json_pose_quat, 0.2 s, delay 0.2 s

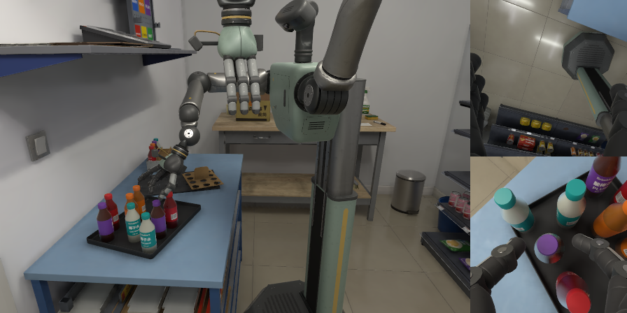R 609 98 179, 55 34 -76, 53 -85 0, 48, tips 0 -34 145, 23 102 129, 0 32 147, -23 103 129. L 385 457 541, 0 0 -100, 0 -100 0, 126, tips 0 76 145, 23 -74 147, 0 -74 147, -23 -74 147. Base. Camera 504 1093 636, -16 -93 -32, -98 18 -1
{"right": {"position": [0.609, 0.098, 0.179], "rotation": [0.095, -0.902, -0.261, -0.331], "gripper": 0.048, "thumb": [0.000, -0.034, 0.145], "index": [0.023, 0.102, 0.129], "middle": [0.000, 0.032, 0.147], "ring": [-0.023, 0.103, 0.129]}, "left": {"position": [0.385, 0.457, 0.541], "rotation": [0.000, 1.000, 0.000, 0.002], "gripper": 0.126, "thumb": [0.000, 0.076, 0.145], "index": [0.023, -0.074, 0.147], "middle": [0.000, -0.074, 0.147], "ring": [-0.023, -0.074, 0.147]}, "base": [0.000, 0.000, 0.000]}

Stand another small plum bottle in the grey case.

{"right": {"position": [0.608, 0.099, 0.150], "rotation": [0.095, -0.902, -0.262, -0.330], "gripper": 0.033, "thumb": [0.000, -0.026, 0.145], "middle": [0.000, 0.024, 0.147], "ring": [-0.023, 0.102, 0.129]}, "left": {"position": [0.386, 0.457, 0.541]}}
